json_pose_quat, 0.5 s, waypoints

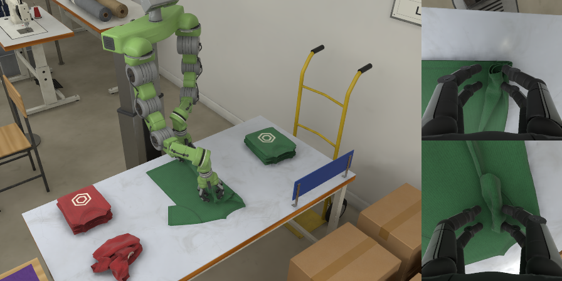R 518 -301 30, 9 21 -97, 75 63 21, 35, tips 18 -25 146, 18 25 146, -18 26 146, -18 -25 146. L 235 -110 26, 3 7 -100, 39 92 7, 35, tips 18 25 147, 18 -26 147, -18 -26 147, -18 26 147. Base. Camera 1240 -1530 1322, -42 71 -57, 86 51 -1
{"right": {"position": [0.518, -0.301, 0.030], "rotation": [0.001, -0.415, -0.902, -0.116], "gripper": 0.035, "thumb": [0.018, -0.025, 0.146], "index": [0.018, 0.025, 0.146], "middle": [-0.018, 0.026, 0.146], "ring": [-0.018, -0.025, 0.146]}, "left": {"position": [0.235, -0.110, 0.026], "rotation": [0.009, 0.201, 0.979, 0.036], "gripper": 0.035, "thumb": [0.018, 0.025, 0.147], "index": [0.018, -0.026, 0.147], "middle": [-0.018, -0.026, 0.147], "ring": [-0.018, 0.026, 0.147]}, "base": [0.000, 0.000, 0.000]}

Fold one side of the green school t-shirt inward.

{"right": {"position": [0.472, -0.341, 0.025], "rotation": [0.000, -0.414, -0.910, -0.001], "thumb": [0.018, -0.026, 0.146], "index": [0.018, 0.026, 0.146]}, "left": {"position": [0.212, -0.162, 0.026], "rotation": [-0.010, 0.199, 0.978, -0.060], "gripper": 0.034, "index": [0.018, -0.026, 0.146]}}
